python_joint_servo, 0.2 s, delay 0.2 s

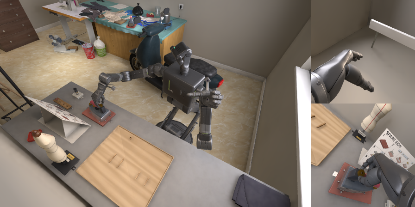R joints 54 53 -22 97 56 -88 13, 549 -380 172, 1 -3 -100, 99 11 1, 9, tips 13 30 124, 18 63 125, 6 44 70, -10 42 62, -21 40 56. L joints 70 31 0 131 -3 -64 91, 412 309 663, 84 -32 44, 0 -81 -59, 96, tips 15 12 123, 21 -106 124, 4 -106 125, -13 -107 122, -28 -104 102. Torso joints 246. Base. Camera 871 462 1088, -51 -44 -74, -67 74 3
right.servo_j([0.945, 0.930, -0.380, 1.696, 0.975, -1.530, 0.224])
right.gripper.move(0.009)
right.move_thumb(0.013, 0.030, 0.124)
right.move_index(0.018, 0.063, 0.125)
right.move_middle(0.006, 0.044, 0.070)
right.move_ring(-0.010, 0.042, 0.062)
right.move_little(-0.021, 0.040, 0.056)
left.servo_j([1.217, 0.543, -0.006, 2.293, -0.049, -1.118, 1.580])
left.gripper.move(0.096)
left.move_thumb(0.015, 0.012, 0.123)
left.move_index(0.021, -0.106, 0.124)
left.move_middle(0.004, -0.106, 0.125)
left.move_ring(-0.013, -0.107, 0.122)
left.move_little(-0.028, -0.104, 0.102)
torso.move(0.246)
base.move(0.000, 0.000, 0.000)

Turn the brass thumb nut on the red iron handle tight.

right.servo_j([0.945, 0.930, -0.380, 1.697, 0.975, -1.531, 0.226])
right.gripper.move(0.014)
right.move_thumb(0.018, 0.025, 0.124)
right.move_index(0.014, 0.068, 0.125)
right.move_ring(-0.010, 0.042, 0.061)
right.move_little(-0.022, 0.040, 0.056)
